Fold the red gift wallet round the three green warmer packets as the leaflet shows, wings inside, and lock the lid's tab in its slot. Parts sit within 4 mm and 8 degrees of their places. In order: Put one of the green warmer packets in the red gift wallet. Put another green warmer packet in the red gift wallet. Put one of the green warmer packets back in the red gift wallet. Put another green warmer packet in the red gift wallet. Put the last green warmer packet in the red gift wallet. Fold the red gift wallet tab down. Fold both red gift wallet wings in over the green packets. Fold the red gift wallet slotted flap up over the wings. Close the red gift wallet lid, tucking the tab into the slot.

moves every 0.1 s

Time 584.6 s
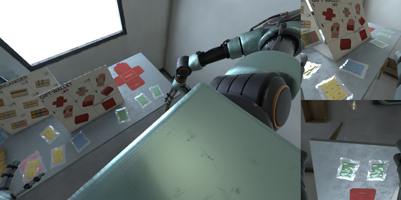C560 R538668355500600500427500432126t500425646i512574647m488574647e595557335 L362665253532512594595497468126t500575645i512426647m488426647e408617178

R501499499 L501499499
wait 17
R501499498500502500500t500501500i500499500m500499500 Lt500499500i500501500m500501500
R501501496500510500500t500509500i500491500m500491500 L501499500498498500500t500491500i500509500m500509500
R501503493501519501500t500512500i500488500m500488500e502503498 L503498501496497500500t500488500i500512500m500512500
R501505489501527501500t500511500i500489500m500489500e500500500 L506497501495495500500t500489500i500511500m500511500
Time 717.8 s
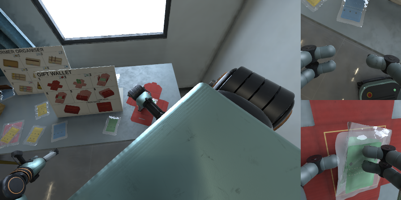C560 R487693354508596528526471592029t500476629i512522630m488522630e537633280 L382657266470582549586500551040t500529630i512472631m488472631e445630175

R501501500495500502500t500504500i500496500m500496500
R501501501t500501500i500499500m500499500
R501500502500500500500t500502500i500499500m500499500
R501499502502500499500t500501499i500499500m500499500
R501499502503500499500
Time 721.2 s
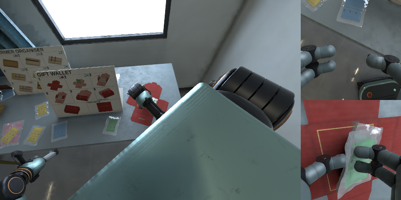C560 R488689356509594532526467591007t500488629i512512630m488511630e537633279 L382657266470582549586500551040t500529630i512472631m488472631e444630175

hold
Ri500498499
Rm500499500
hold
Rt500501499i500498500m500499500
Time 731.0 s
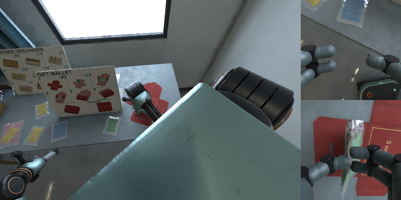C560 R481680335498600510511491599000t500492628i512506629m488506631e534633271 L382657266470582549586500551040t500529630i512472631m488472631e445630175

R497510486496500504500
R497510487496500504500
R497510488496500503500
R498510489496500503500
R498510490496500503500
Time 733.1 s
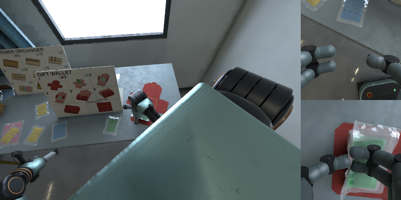C560 R479691326490600500511501599000t500492628i512506629m488506631e538632267 L382657266470582549586500551040t500529630i512472631m488472631e444630175

hold
R500499499499500500500i500499500
R500500497498500500500t500498500i500503500m500503499
R499500497498500500500t500490501i500511501m500511500
R499500497498499500500t500484501i500516501m500516500
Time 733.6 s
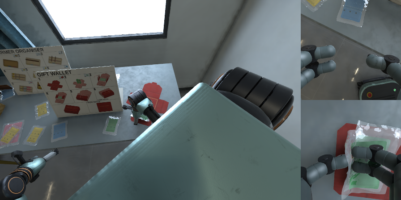C560 R478691325490600498511503599007t500487629i512511630m488511630e537632268 L382657266470582549586500551040t500529630i512472631m488472631e444630175

R499500497498499500500t500485501i500514501m500515501
R500500496498500500500
R500500496498500500500t500496501m500504500
R499499496498500500500t500499500
R499499497498500500500
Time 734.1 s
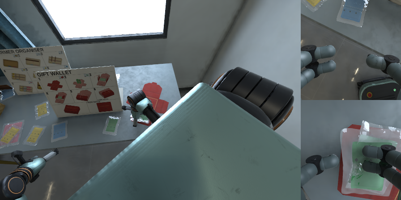C560 R477692324491599494511507599030t500475630i512523631m488523631e536632268 L382657266470582549586500551040t500529630i512472631m488472631e444630175

R499498497498500500500t500498500i500503500m500502500
R500493499t500491501i500511502m500511502
R501485501t500488507i500519513m500519513
R504480506501503498500t500482515i500518515m500519515
R508478511502507496500
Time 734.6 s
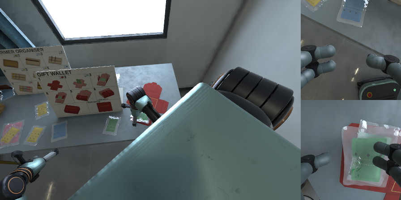C560 R478685325492600494514507599065t500460640i512542644m488542643e536633269 L382657266470582549586500551040t500529630i512472631m488472631e444630175

R510479515504509495500t500492509i500505505m500505505
R511482516504510494500
R509485513503508495500
R506490509502505497500t500499499
R504495504502503498500
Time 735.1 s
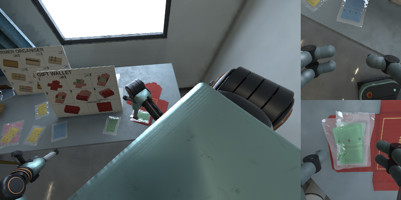C560 R482678332499600500527500596073t500455645i512545646m488545646e535633273 L382657266470582549586500551040t500529630i512472631m488472631e444630175

Rt500499500
R501499499
hold
hold
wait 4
R498500500500497503500
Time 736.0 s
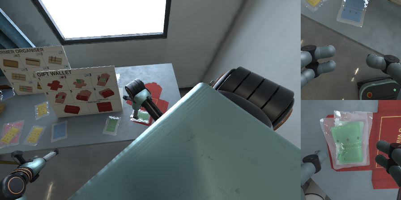C560 R482678332500600500528500596073t500454645i512545646m488545646e534633273 L382657266470582549586500551040t500529630i512472631m488472631e444630175

R495502501501494506500
R493504502502491508500
R491505501503489511500
R490506501503487512500
R490506502504487513500
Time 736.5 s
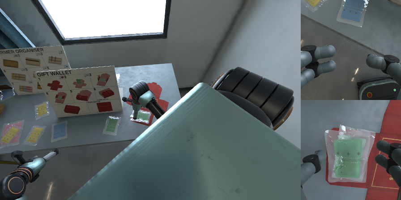C560 R477681333483598503509499600073t500454645i512545646m488545646e540633273 L382657266470582549586500551040t500529630i512472631m488472631e444630175

R490506502503487513500
R490505502503489512500
R492504501502491509500
R495503501502494506500
R498501500501497503500
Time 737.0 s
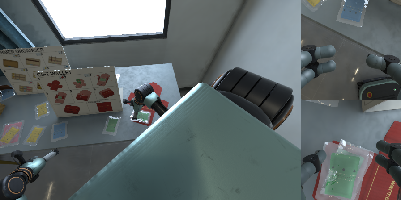C560 R472683334467594503493495600073t500454645i512545646m488545646e546633274 L382657266470582549586500551040t500529630i512472631m488472631e444630175

hold
hold
hold
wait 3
R500499500500499500500t500501500i500499500m500498499
R500500498501494500500t500507493i500491489m500490488
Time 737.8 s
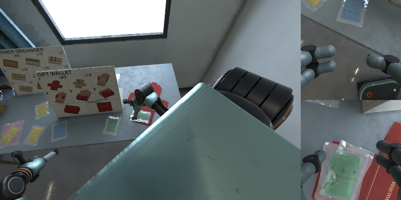C560 R472683333466594502493495600073t500454645i512545646m488544646e546633275 L382657266470582549586500551040t500529630i512472631m488472631e444630175

R499501496501490499500t500511488i500488485m500487485
R499502495501488499500t500511485i500489486m500489487
R498501495502487499500t500509489i500490492m500490493
R499501495502487499500t500506494i500490497m500490498
R499501495501487499500t500504498i500490499m500489499
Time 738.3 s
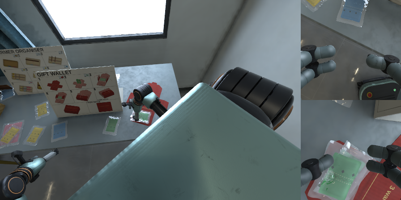C560 R471684331468595498472493596041t500469630i512528631m488527631e544633275 L382657266470582549586500551040t500529630i512472631m488472631e444630175

R499502495501487499500t500503500i500495500m500495500
R499502495501487499500t500505501i500495500m500495500
R499501495501487498500t500508500i500496500
R499501495502487498500t500505500
R499501495502487499500t500504500
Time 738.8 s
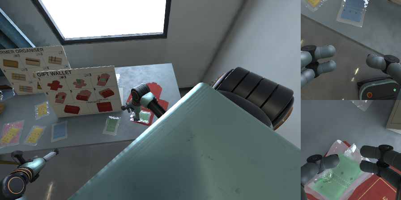C560 R470685329472596493450492586025t500477630i512520631m488519631e541633275 L382657266470582549586500551040t500529630i512472631m488472631e444630175

R499501495501488499500t500503500
R499501495501488499500t500500499i500498499m500498499
R499501495501487499500t500502498i500497499m500497499
R499501495502487499500t500500499i500499500m500499500
R498501496502487498500t500503499i500498499m500498499
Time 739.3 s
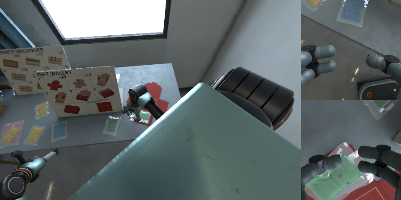C560 R470686326475596489431491572021t500479628i512517630m488517630e538633274 L382657266470582549586500551040t500529630i512472631m488472631e444630175

R499502495501488498500t500501501i500501501m500502501
R499502495501488499500t500501501
R500504497501492500500
R500507499501497500500i500501500m500501500
R501508500
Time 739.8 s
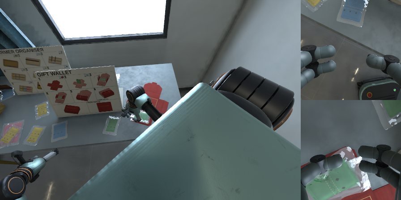C560 R469689325479597487420491560021t500480629i512518631m488518631e535633274 L382657266470582549586500551040t500529630i512472631m488472631e445630175

R501508499501500501500
R501509499
R501509500
R501508500501501501500
R501508500
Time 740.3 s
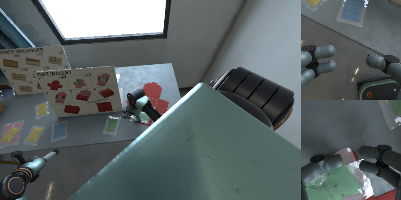C560 R469693325478597489421489560021t500480629i512518631m488519631e536633273 L382657266470582549586500551040t500529630i512472631m488472631e445630175

R501505499
hold
hold
hold
hold
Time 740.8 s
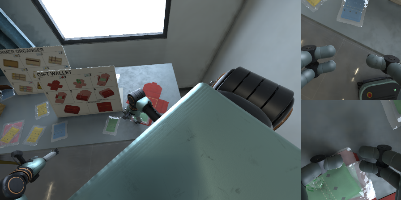C560 R469695325478597489421489560020t500481629i512518631m488519631e536633273 L382657266470582549586500551040t500529630i512472631m488472631e444630175

hold
R502500498500501500500t500493501i500506500m500506500
R503500497500503500500t500484501i500513500m500514500
R503501496499504499500t500481501m500514500
R503501496499504499500t500483501m500509500
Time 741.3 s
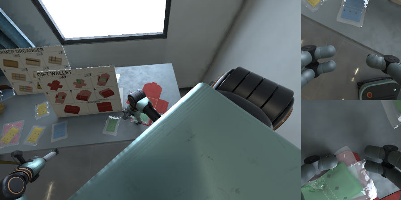C560 R469695324478597489423489563040t500471628i512527631m488529631e536633272 L382657266470582549586500551040t500529630i512472631m488472631e444630175

R504501496499504500500t500487501m500503500
R504501496499504500500t500491502
R504501496499504500500
R504502496499504500500t500500503
Rt500503502
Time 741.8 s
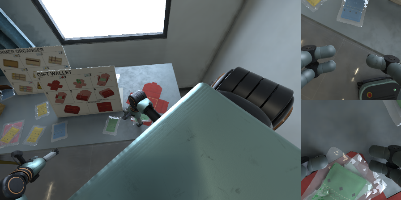C560 R471695323478597489428491569053t500461629i512531631m488532631e537633271 L382657266470582549586500551040t500529630i512472631m488472631e444630175

Rt500504502
Rt500504502m500499500
Rt500504502
hold
Rt500502501
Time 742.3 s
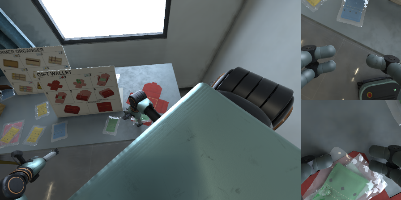C560 R471695323478597489428492569047t500467630i512531631m488532631e537633271 L382657266470582549586500551040t500529630i512472631m488472631e444630175

Rt500502501
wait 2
Rm500499500
Rt500500501
hold
Rt500499502
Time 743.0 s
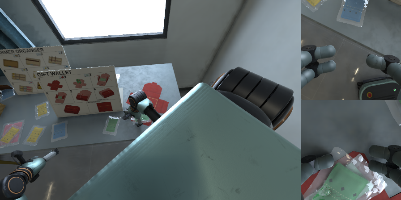C560 R471695323478597489428492569045t500469630i512531631m488531631e537633271 L382657266470582549586500551040t500529630i512472631m488472631e444630175

hold
hold
Rm500499499
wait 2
R501492500t500498501
R501484500m500499500
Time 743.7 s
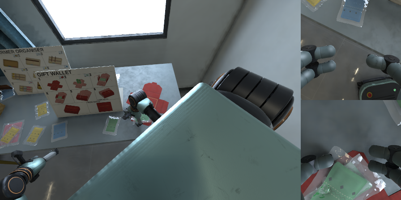C560 R471693323478597489428491569046t500468631i512531631m488531630e538633271 L382657266470582549586500551040t500529630i512472631m488472631e444630175

R500479499t500499500
R501479499500501500500t500498502i500505506m500505506
R502485502499507501500t500495508i500508512m500508513
R502492506498513501500t500491512
R503496507497516502500i500505507m500505507
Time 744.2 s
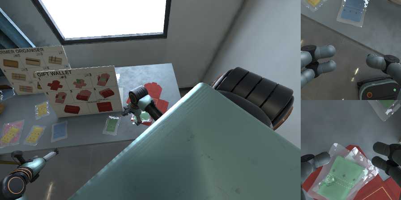C560 R471685324476597490437492577062t500460640i512539642m488539642e539633271 L382657266470582549586500551040t500529630i512472631m488472631e444630175

R503495508497517502500i500504504m500504504
R504495507498516502500t500497502m500503502
R503495507498517502500t500499500
R503496506498516501500t500500499
R503496506498515501500
